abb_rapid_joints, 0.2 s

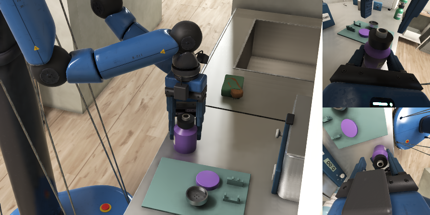R joints -19 5 101 -4 -106 117, 451 -98 124, 4 -5 -100, -99 14 -4, 66. L joints -14 5 59 84 -60 69, 446 -71 46, 19 -93 -31, -98 -20 0, 63. Torso joints 845. Base. Camera 601 -983 799, -19 79 -58, 97 23 -1
T_ROB_R: MoveAbsJ [-19.5,5.3,101.4,-3.5,-105.6,116.5], vmax, fine, tool0;
T_ROB_R: g_MoveTo 65.9;
T_ROB_L: MoveAbsJ [-13.7,4.6,58.6,84.1,-59.9,68.8], vmax, fine, tool0;
T_ROB_L: g_MoveTo 62.7;
Set_torso [845.0];
Set_base [0.0,0.0,0.0];

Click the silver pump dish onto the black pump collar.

T_ROB_R: MoveAbsJ [-18.0,4.4,102.4,-5.8,-104.7,105.5], vmax, fine, tool0;
T_ROB_L: MoveAbsJ [-13.7,4.7,58.4,83.8,-59.7,68.8], vmax, fine, tool0;
T_ROB_L: g_MoveTo 57.0;
Set_base [0.1,0.0,0.0];
